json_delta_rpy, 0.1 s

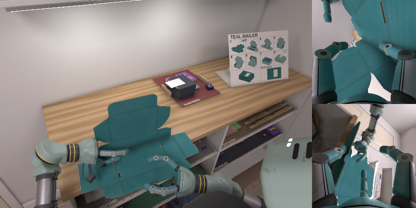R 391 -5 57, 55 83 11, -12 -5 99, 87, tips 0 -54 146, 44 25 146, -44 25 146. L 546 35 58, -7 -94 -33, -5 34 -94, 84, tips 0 49 147, 44 -25 146, -44 -25 147. Base. Camera 67 169 650, 68 -40 -62, -49 -87 3

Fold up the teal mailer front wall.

{"right": {"position": {"x": 6.7, "y": -1.5, "z": 8.5}, "rotation": {"roll": -0.4, "pitch": 0.2, "yaw": 0.0}, "grip": 0.60, "thumb": {"thumb_x": 0.0, "thumb_y": 1.3, "thumb_z": 0.0}}, "left": {"grip": 0.67, "thumb": {"thumb_x": 0.0, "thumb_y": 0.9, "thumb_z": -0.8}}}
